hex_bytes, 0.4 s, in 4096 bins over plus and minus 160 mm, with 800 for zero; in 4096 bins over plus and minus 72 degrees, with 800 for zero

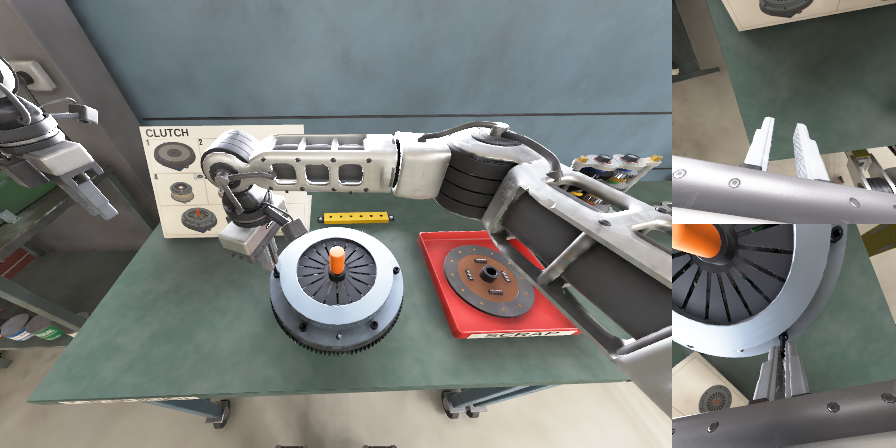R -126 352 252, 0 100 -1, -33 -1 -94, 5. L -418 263 299, 0 100 0, 94 -1 -35, 24. Base. Head 0 45. Camera 495, 0 71 71, 100 0 0

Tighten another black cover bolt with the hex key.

7FE7F683C8027FF90DFFF800800800800800800C8E800800800800800
